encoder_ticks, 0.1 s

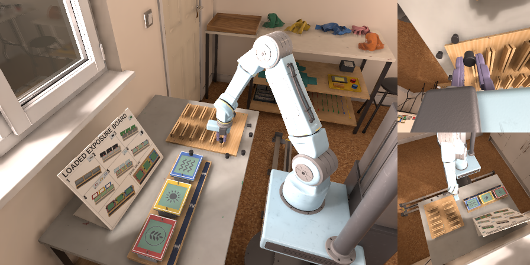R joints 34 32 6 125 -15 27 -119, 417 -204 850, 0 0 -100, 100 2 0, 20. Torso joints 490. Base. Camera 244 689 1665, 24 -72 -65, -95 -30 -1
2439,2415,2115,3468,1876,2351,688,20,490,0,0,2048

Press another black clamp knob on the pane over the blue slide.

2315,2418,2095,3457,1903,2359,766,0,489,0,0,2048
